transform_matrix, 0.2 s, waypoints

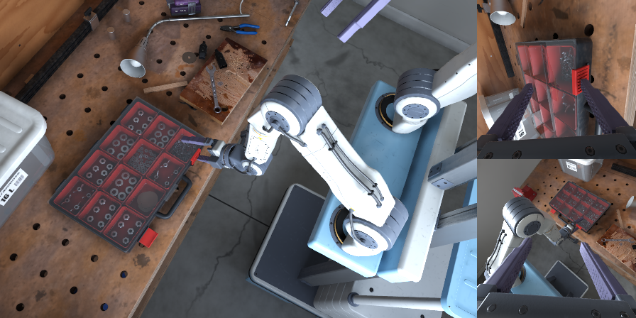R 560 -23 623, 30 55 -78, 54 -77 -34, 80. L 754 126 94, 76 -2 -65, -65 4 -76, 80. Camera 573 521 1124, 4 -39 -92, -89 -44 15
right matrix: 0.784 0.544 0.297 0.560 0.323 -0.767 0.554 -0.023 0.530 -0.339 -0.778 0.623; gripper: 0.080
left matrix: -0.047 -0.653 0.756 0.754 -0.999 0.044 -0.024 0.126 -0.017 -0.756 -0.654 0.094; gripper: 0.080

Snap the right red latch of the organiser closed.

right matrix: 0.784 0.545 0.298 0.560 0.323 -0.767 0.554 -0.023 0.530 -0.339 -0.777 0.623
left matrix: -0.018 -0.676 0.736 0.721 -0.999 0.044 0.016 0.127 -0.043 -0.735 -0.676 0.119
